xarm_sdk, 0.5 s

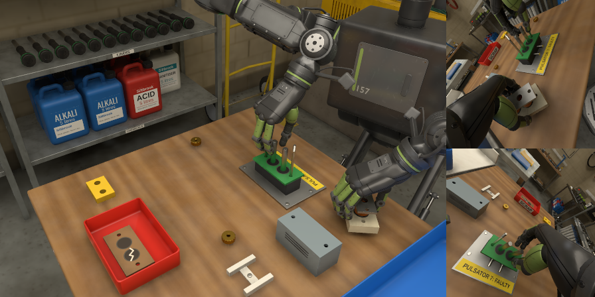R 396 -104 895, -1 -2 -100, 97 -25 0, 27, tips 16 25 125, 25 66 125, 7 67 126, -10 42 57, -22 40 52. L 384 100 832, 0 1 -100, -59 81 1, 50, tips 15 -13 124, 21 -78 125, 4 -78 125, -12 -78 122, -28 -74 109. Base. Camera 1013 278 1416, -61 -52 -60, -65 76 0
right.set_servo_cartesian([395.6, -103.8, 895.0, 180.0, 1.4, 75.3])
right.set_gripper_position(235)
right.move_thumb(15.5, 24.8, 124.7)
right.move_index(24.8, 65.5, 125.3)
right.move_middle(6.7, 67.2, 125.6)
right.move_ring(-9.9, 41.6, 57.0)
right.move_little(-21.8, 40.3, 52.1)
left.set_servo_cartesian([384.3, 99.7, 831.7, 179.7, 0.1, -143.9])
left.set_gripper_position(446)
left.move_thumb(14.7, -12.7, 124.4)
left.move_index(21.0, -77.9, 125.3)
left.move_middle(4.3, -78.3, 125.2)
left.move_ring(-12.5, -78.3, 121.9)
left.move_little(-27.8, -73.9, 109.1)
base.move(0.0, 0.0, 0.0)

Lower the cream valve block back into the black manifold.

right.set_servo_cartesian([394.9, -104.0, 905.5, 180.0, 1.4, 75.3])
right.set_gripper_position(418)
right.move_thumb(15.4, 15.7, 123.8)
right.move_index(24.1, 77.5, 125.2)
right.move_middle(6.7, 78.2, 124.7)
right.move_ring(-9.8, 40.0, 70.6)
right.move_little(-21.3, 39.2, 57.2)
left.set_servo_cartesian([384.3, 99.7, 832.9, 179.7, 0.1, -143.9])
left.set_gripper_position(313)
left.move_thumb(15.0, -42.7, 118.4)
left.move_index(21.6, -61.9, 122.2)
left.move_middle(4.0, -68.4, 122.5)
left.move_ring(-12.3, -74.1, 121.4)
left.move_little(-27.9, -73.7, 109.1)
base.move(-0.1, 0.1, 0.0)
